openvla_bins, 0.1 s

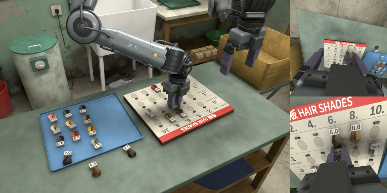R 120 34 957, -1 78 62, -86 31 -40, 23. L 289 -95 730, -1 78 62, -90 27 -35, 94. Base. Camera 1461, 1 -78 -62

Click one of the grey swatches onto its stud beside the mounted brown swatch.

128 128 128 128 128 128 103 128 128 128 128 128 128 255 128 128 128
